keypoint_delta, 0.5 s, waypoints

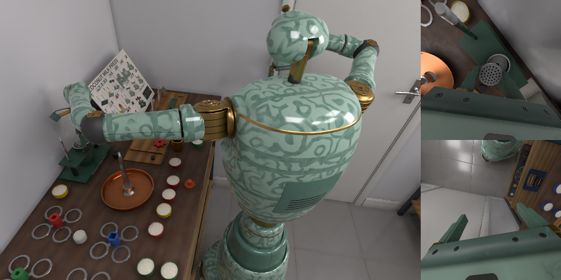R 345 609 1077, 0 100 0, -96 0 -28, 110. L -481 748 810, -16 98 -7, -45 -1 89, 50. Base. Camera 892, 3 67 74, 100 -4 0

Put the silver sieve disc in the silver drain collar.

R500500500 L479504507505501490496500508 B500500500
